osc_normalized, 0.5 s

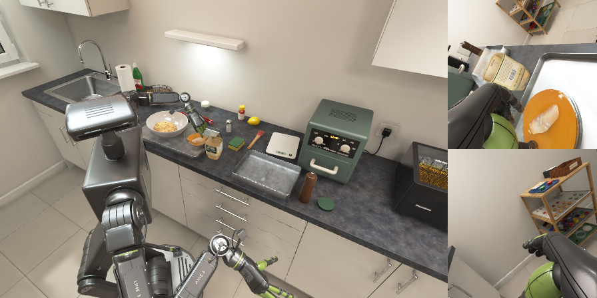R 487 -419 110, 90 -4 -43, -4 -100 0, 96, tips 15 -12 123, 21 106 124, 4 106 126, -13 107 121, -27 101 104. L 373 479 66, 21 6 -98, -32 95 -1, 32, tips 15 -14 125, 15 -79 125, 7 -43 74, -10 -41 66, -22 -39 59. Base. Camera 223 -700 911, 19 75 -63, 97 -24 1

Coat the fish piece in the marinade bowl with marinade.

[0.001, 0.000, 0.000, 0.000, 0.000, 0.000, -1.00, 0.000, 0.000, 0.000, 0.000, 0.000, 0.000, 0.000, 0.000, 0.000, 0.000, 0.000, 0.000, 0.000, 0.000, 0.000, 0.000, -0.001, -0.200, 0.000, 0.000, 0.000, 0.38, -0.003, 0.020, 0.003, -0.009, -0.011, 0.003, 0.000, 0.000, 0.000, 0.000, 0.006, 0.006, 0.000, 0.000, 0.000, 0.000, 0.000, 0.000]
